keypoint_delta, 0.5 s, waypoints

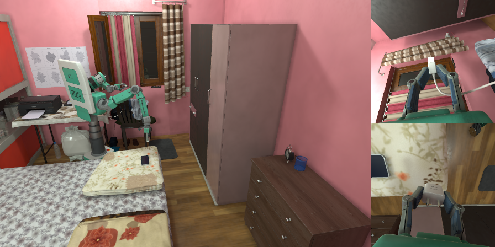R -408 1132 2135, 0 100 1, 4 -1 100, 41. L -781 734 2834, 71 0 70, -1 100 0, 16. Base. Camera 1892, 0 41 91, 100 0 0

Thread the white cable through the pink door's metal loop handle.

R496495503501500508500501489 L494499503500485500500517500 B517472471
